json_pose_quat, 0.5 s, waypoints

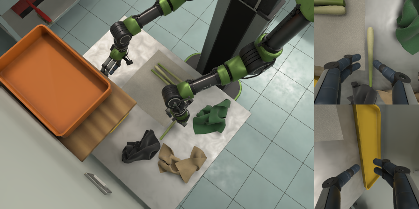R 492 -314 916, 77 1 -64, 64 0 77, 31, tips 0 -25 146, 12 23 147, -12 24 146. L 441 64 874, -1 -14 -99, 7 99 -14, 27, tips 0 23 145, 12 -22 147, -12 -21 146. Base. Camera 729 210 2141, -21 -19 -96, -66 75 0
{"right": {"position": [0.492, -0.314, 0.916], "rotation": [0.298, 0.638, 0.643, 0.300], "gripper": 0.031, "thumb": [0.000, -0.025, 0.146], "index": [0.012, 0.023, 0.147], "middle": [-0.012, 0.024, 0.146]}, "left": {"position": [0.441, 0.064, 0.874], "rotation": [0.001, -0.038, -0.997, 0.073], "gripper": 0.027, "thumb": [0.000, 0.023, 0.145], "index": [0.012, -0.022, 0.147], "middle": [-0.012, -0.021, 0.146]}, "base": [0.000, 0.000, 0.000]}

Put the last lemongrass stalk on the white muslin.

{"right": {"index": [0.012, 0.023, 0.146], "middle": [-0.012, 0.023, 0.146]}, "left": {"position": [0.454, 0.075, 0.869], "rotation": [0.003, 0.019, -0.997, 0.078], "index": [0.012, -0.022, 0.146]}}
